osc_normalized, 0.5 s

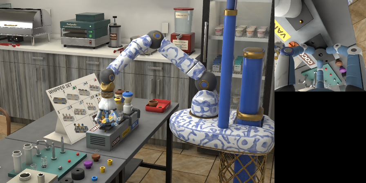R 484 276 106, 1 0 -100, -49 87 0, 34, tips 0 -24 132, 23 13 132, -22 12 132. Base. Camera -308 1913 818, 35 -89 -28, -93 -36 0

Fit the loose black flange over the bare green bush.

[-0.003, -0.003, -0.073, 0.000, 0.000, 0.000, 0.72, 0.000, 0.000, 0.000, 0.000, 0.000, 0.000, 0.000, 0.000, 0.000, 0.000, 0.000, 0.000]
